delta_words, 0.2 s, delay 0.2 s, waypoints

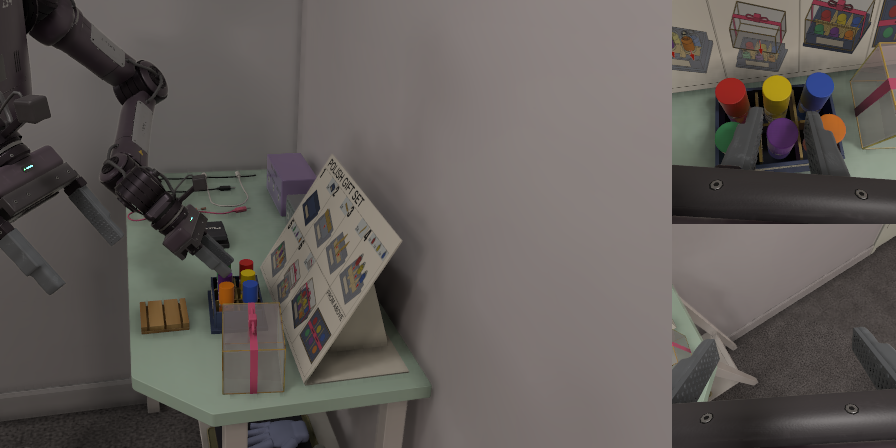R -256 373 693, 66 73 -16, -24 0 -97, 110. L -171 636 1176, 72 69 2, 3 0 -100, 34. Base. Camera 741, 2 42 91, 100 -6 0

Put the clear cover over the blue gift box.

R near 1 tipaway 0 L right 10 up 35 near 19 cw 11 tipright 1 open 6
